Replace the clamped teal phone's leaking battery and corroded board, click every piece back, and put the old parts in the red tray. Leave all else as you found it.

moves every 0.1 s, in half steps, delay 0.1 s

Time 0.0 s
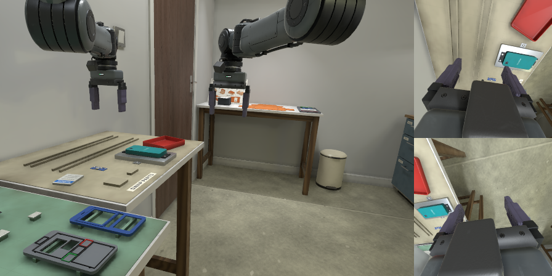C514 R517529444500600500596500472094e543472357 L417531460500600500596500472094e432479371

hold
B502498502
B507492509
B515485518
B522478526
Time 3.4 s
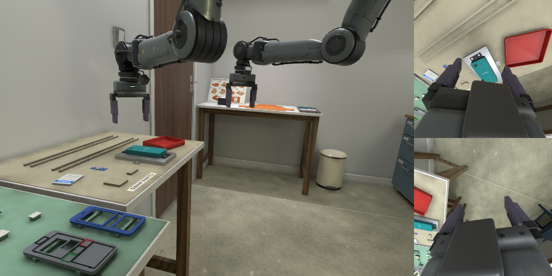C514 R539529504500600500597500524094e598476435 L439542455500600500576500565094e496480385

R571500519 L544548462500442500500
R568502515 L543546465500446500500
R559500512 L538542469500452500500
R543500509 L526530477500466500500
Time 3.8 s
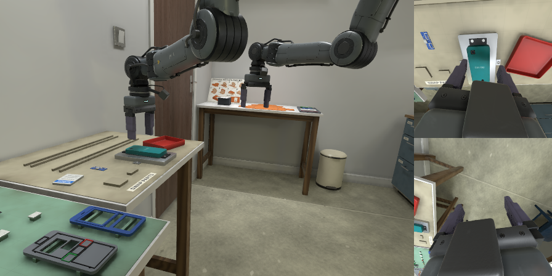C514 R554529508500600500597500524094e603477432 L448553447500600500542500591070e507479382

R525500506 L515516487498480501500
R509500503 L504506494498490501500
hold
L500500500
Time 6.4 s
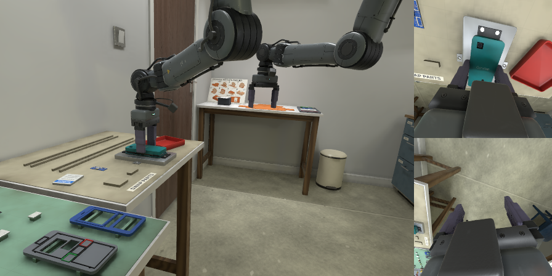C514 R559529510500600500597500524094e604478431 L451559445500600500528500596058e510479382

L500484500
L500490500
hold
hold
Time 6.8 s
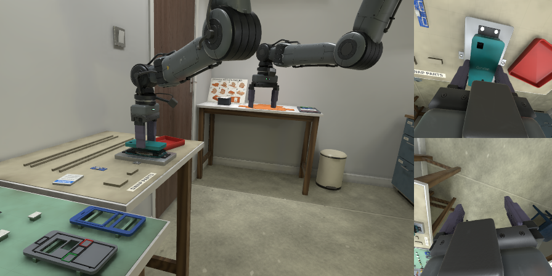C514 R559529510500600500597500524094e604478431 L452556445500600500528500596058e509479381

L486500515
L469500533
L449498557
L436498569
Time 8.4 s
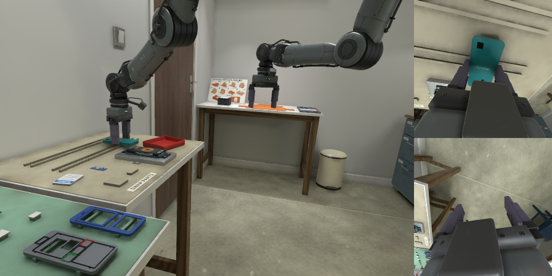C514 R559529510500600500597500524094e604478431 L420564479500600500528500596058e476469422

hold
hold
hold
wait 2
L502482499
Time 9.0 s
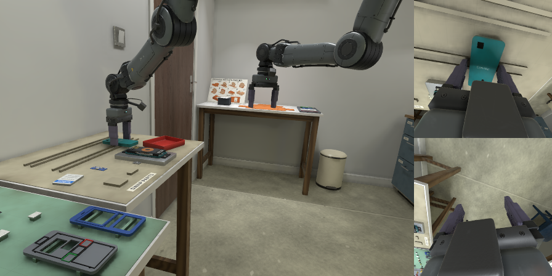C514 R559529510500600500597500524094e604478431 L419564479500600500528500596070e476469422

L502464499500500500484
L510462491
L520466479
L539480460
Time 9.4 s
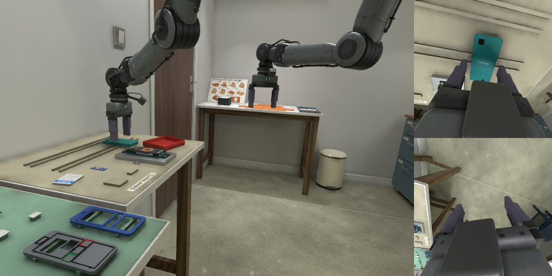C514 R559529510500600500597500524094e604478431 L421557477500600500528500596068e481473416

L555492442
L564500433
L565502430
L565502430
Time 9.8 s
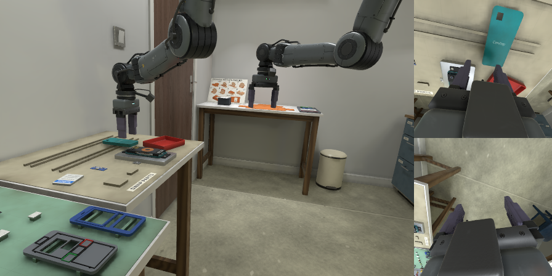C514 R559529510500600500597500524094e604478431 L433555465500600500528500596054e494479400

L565502430
L564502433
L558502439
L544502454
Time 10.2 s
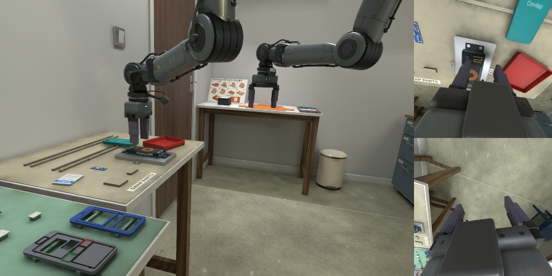C514 R559529510500600500597500524094e604478431 L447555450500600500528500596054e506479384

L530502469
L514500485
hold
L500500500
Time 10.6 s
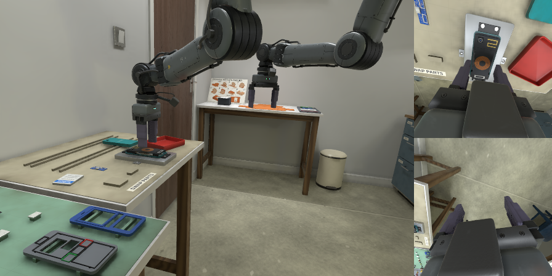C514 R559529510500600500597500524094e604478431 L453555444500600500528500596054e509479380

hold
L500502500
L499510498
L500516500
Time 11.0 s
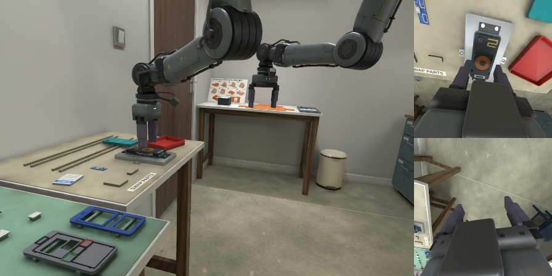C514 R559529510500600500597500524094e604478431 L453556444500600500528500596054e510479381

L500520500
L500520500
L500516500
L500510500
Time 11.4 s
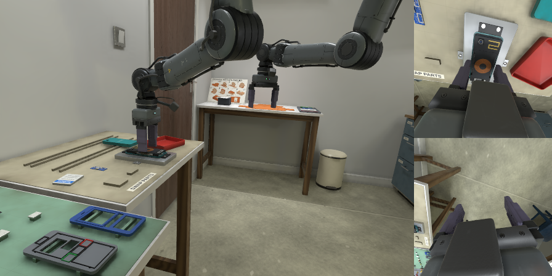C514 R559529510500600500597500524094e604478431 L453560444500600500528500596054e511479383

hold
hold
L500500500500500500460
L500500500500500500460
L500500500500500500460
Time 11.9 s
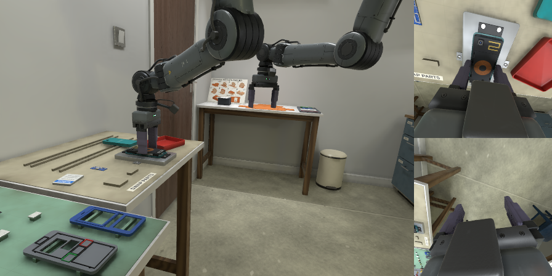C514 R559529510500600500597500524094e604478431 L453561444500600500528500596054e511479383

hold
L500500500500500500460
L500500500500500500490
L500498500500500500490
L500496500500500500490
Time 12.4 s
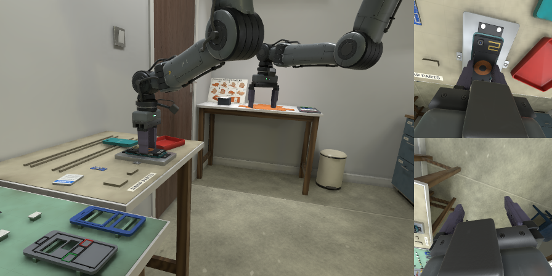C514 R559529510500600500597500524094e604478431 L453561444500600500528500596043e511479383

L500492500
L500486500
L500482500
L500480500
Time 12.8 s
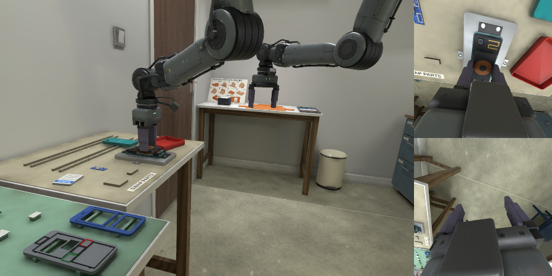C514 R559529510500600500597500524094e604478431 L453558444500600500528500596043e510479382

L500482500
hold
hold
L500500500
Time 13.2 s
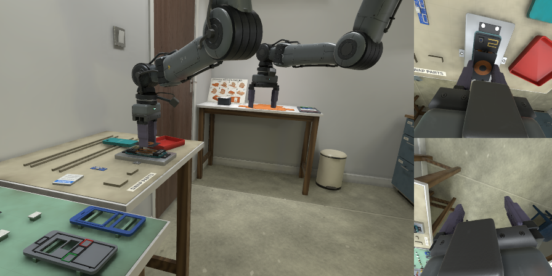C514 R559529510500600500597500524094e604478431 L453555444500600500528500596043e510479380

hold
L497500499
L480500492
L461500483
L436500473
L419500465
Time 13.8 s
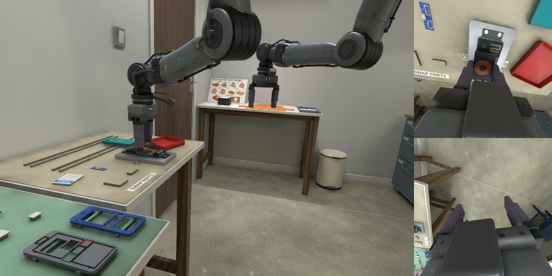C514 R559529510500600500597500524094e604478431 L447556441500600500528500596043e508479383

L409498460
L407498461
L407500459
L407500459
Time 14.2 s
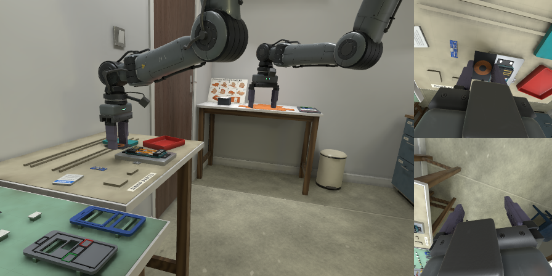C514 R559529510500600500597500524094e604478431 L427556433501600500528500596043e500480388

L407500459
L410502462
L429512469
L453526478
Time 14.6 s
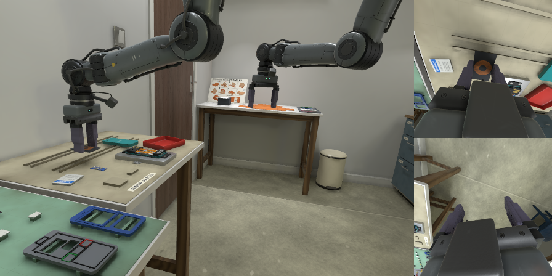C514 R559529510500600500597500524094e604478431 L407556424500600500528500596043e487479393

L477534489
L493534498
R500500500 L501526502501500502500
L500518500501500502511
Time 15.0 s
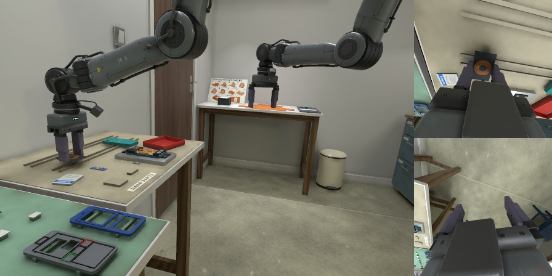C514 R559529510500600500597500524094e604478431 L403563422500600500528500596043e483479395

L500510500500500500500
L500504500
L500500500
hold
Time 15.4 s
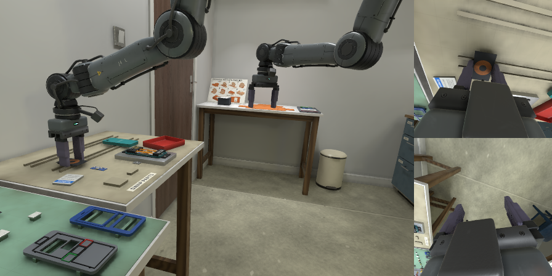C514 R559529510500600500597500524094e604478431 L403565422500600500528500596053e483478396

hold
hold
hold
L500482500
L503466501500500500509
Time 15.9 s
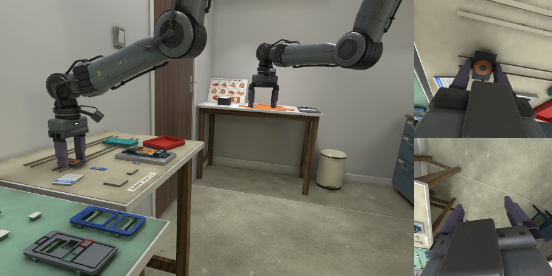C514 R559529510500600500597500524094e604478431 L402563422500600500528500596054e484479395

L511460507
L524464515
L545478529
L564494542
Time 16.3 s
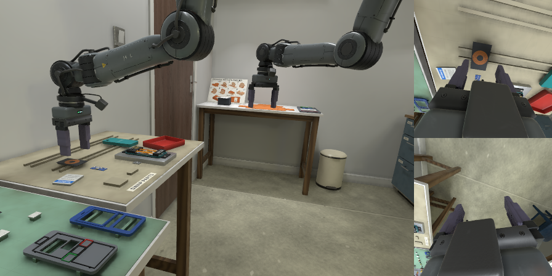C514 R559529510500600500597500524094e604478431 L408556425500600500528500596063e489479393

L575500549
L577500548
L578500550
L578500550
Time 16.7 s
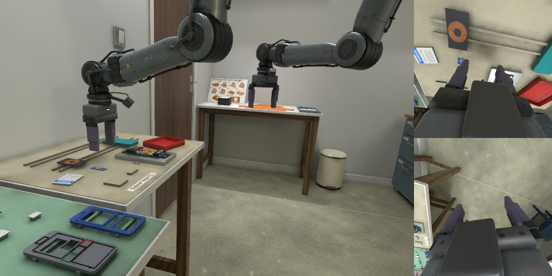C514 R559529510500600500597500524094e604478431 L425556436500600500528500596063e498480390

L575500549
L567500545
L551502534
L535500522
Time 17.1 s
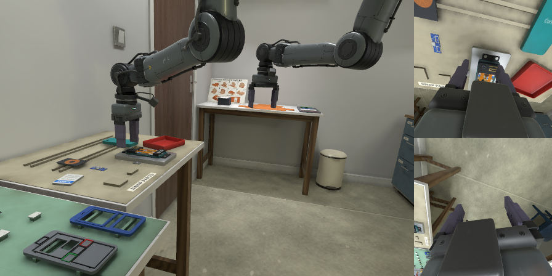C514 R559529510500600500597500524094e604478431 L439556446500600500528500596063e503480388

L516500511
L506500504
hold
hold
L500508500
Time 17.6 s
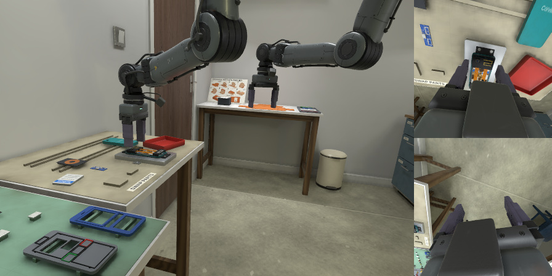C514 R559529510500600500597500524094e604478431 L442556447500600500528500596063e503480388

L500516500
L500520500
L498518501
L500514500
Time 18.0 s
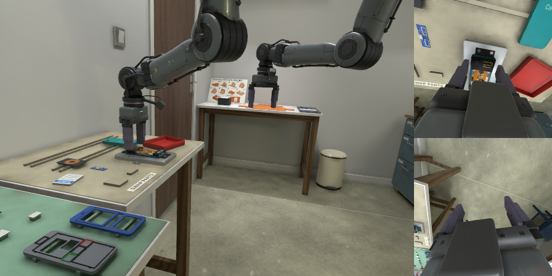C514 R559529510500600500597500524094e604478431 L442559448500600500528500596063e504480390

L499510498
hold
hold
L501500502500500500460
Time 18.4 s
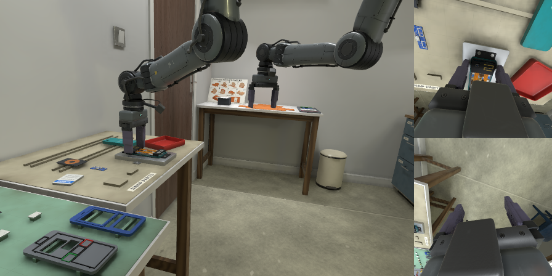C514 R559529510500600500597500524094e604478431 L441561447500600500528500596063e504480390

L500500500500500500460
L500500500500500500460
hold
hold
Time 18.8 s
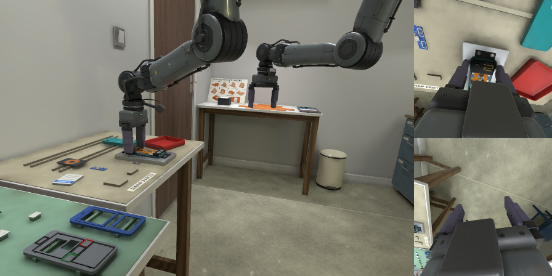C514 R559529510500600500597500524094e604478431 L441561447500600500528500596055e504480390

L500500500500500500460
L500500500500500500490
L500496500500500500490
L500492500500500500490
L500484500
L500474500
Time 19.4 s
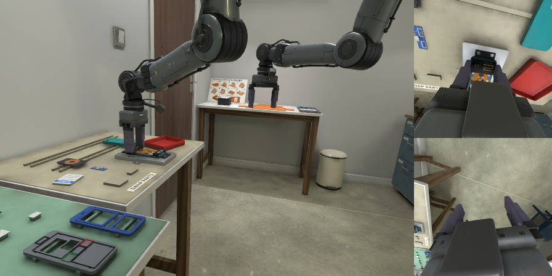C514 R559529510500600500597500524094e604478431 L441560448500600500528500596052e504480389

L499480498
L500484500
hold
hold
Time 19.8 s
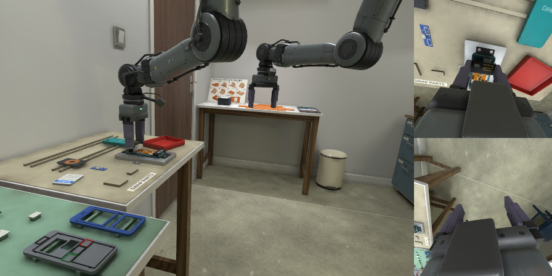C514 R559529510500600500597500524094e604478431 L441556448500600500528500596052e503480388

L500500500
hold
L498500501
L484500503
L465500509
L445500518
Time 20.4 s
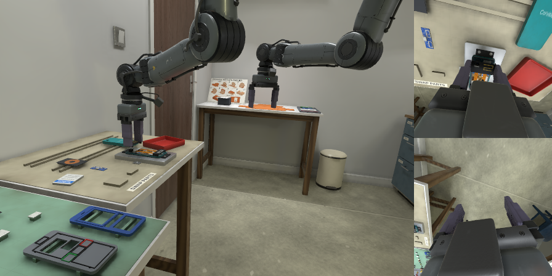C514 R559529509500600500597500524094e604478431 L438556448500600500528500596052e501480390

L433504522
L435518521
L450532514
L473536509
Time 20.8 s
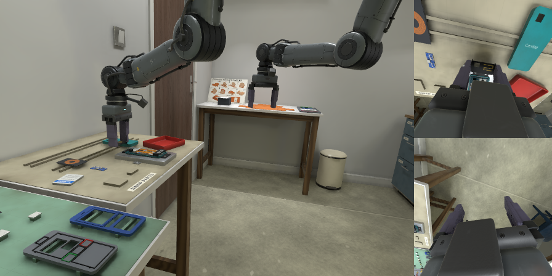C514 R559529510500600500597500524094e604478431 L424560452500600500528500596052e491479400

L490532503
L498524501
L500516500500500500510
hold
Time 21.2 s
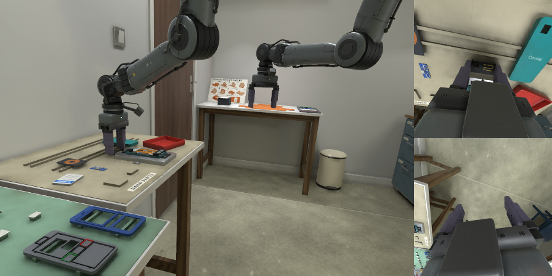C514 R559529510500600500597500524094e604478431 L423566453500600500528500596052e489478403

L500502500
hold
hold
hold
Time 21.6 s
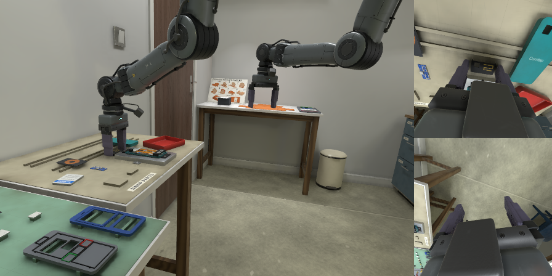C514 R559529510500600500597500524094e604478431 L423566453500600500528500596062e489478403

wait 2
L502482499
L506464498
L525456492
L549460484
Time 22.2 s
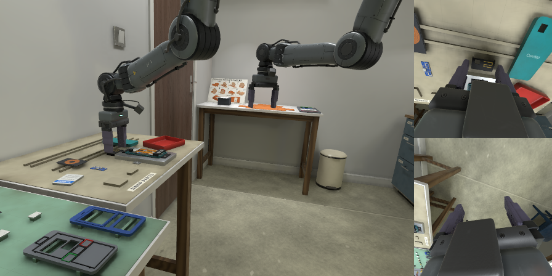C514 R559529510500600500597500524094e604478431 L424561453500600500528500596062e492479399

L572476476
L586490474500500500500
L592498472
L590502473
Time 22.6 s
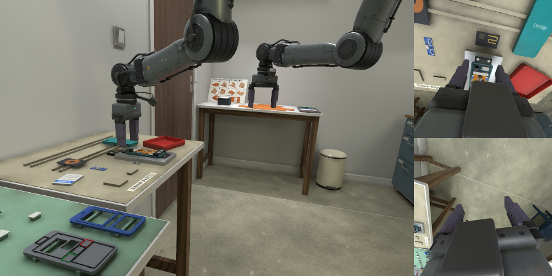C514 R559529510500600500597500524094e604478431 L441556448500600500528500596062e504480386

L586502472
L578500474
L561500480
L542500488
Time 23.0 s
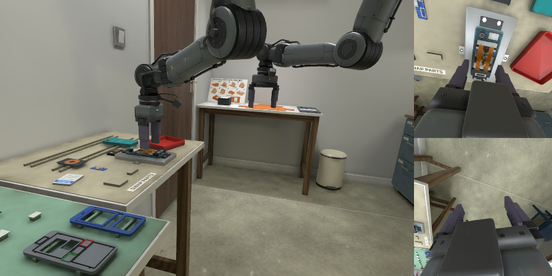C514 R559529510500600500597500524094e604478431 L459556442500600500528500596062e514478376

L520500496
hold
hold
hold
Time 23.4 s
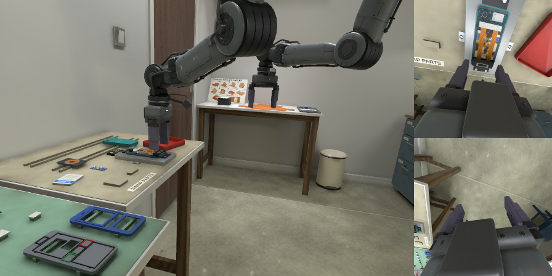C514 R559529510500600500597500524094e604478431 L463556441500600500528500596062e515477374

hold
Le494500489
Le489500480
Le486500477
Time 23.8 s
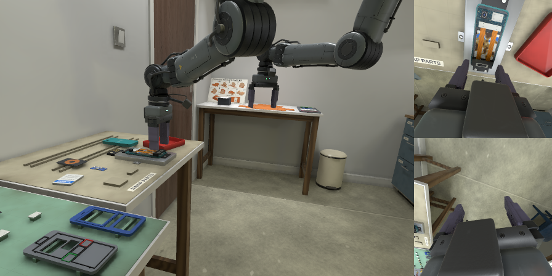C514 R559529510500600500597500524094e604478431 L463556441500600500528500596062e513477372

Le487498481
Le488498483
L500502500
L502510499e496500495
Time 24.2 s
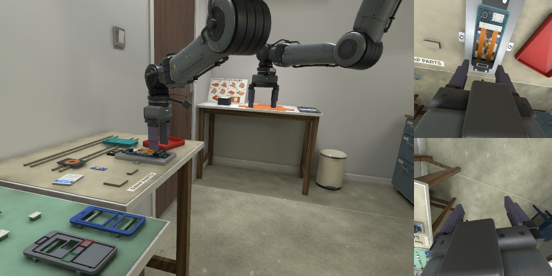C514 R559529510500600500597500524094e604478431 L462556441500600500528500596062e510477369

L503516501
L499518498
L500518500
L501514502
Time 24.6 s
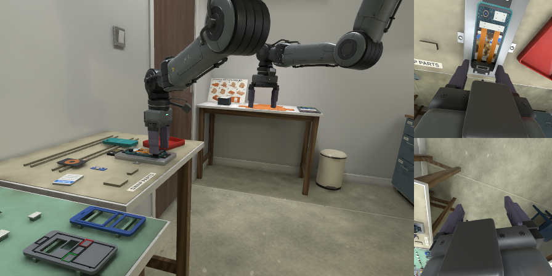C514 R559529510500600500597500524094e604478431 L463560441500600500528500596062e510477369

L500510500
hold
hold
L500500500500500500460
L500500500500500500460
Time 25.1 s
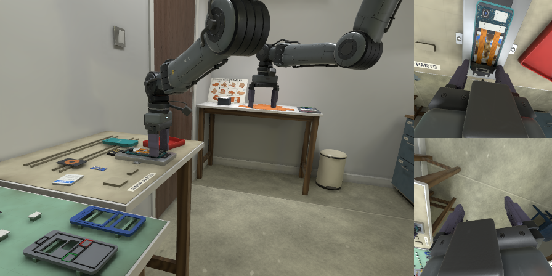C514 R559529510500600500597500524094e604478431 L463561441500600500528500596062e510477370

L500500500500500500460
L500500500500500500460
L500500500500500500490
L500500500500500500490
L500500500500500500490
L500496500
